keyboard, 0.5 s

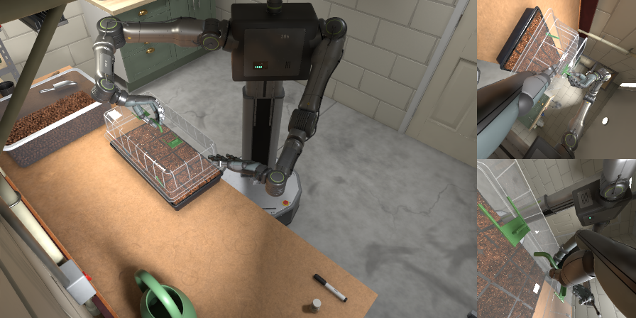R -342 942 1098, 44 83 -32, 70 -10 71, 3, tips 18 47 148, 24 66 148, 5 69 149, -14 63 145, -32 66 130. L -34 899 943, -41 -58 70, 67 -71 -20, 33, tips 67 -124 89, 31 -166 121, 5 -182 122, -21 -172 116, -48 -146 102. Camera 2075, 1 73 69, 100 -1 0

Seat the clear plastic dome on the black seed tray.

R> d2 f20 w2 x3 L> d4 f20 w1 x1
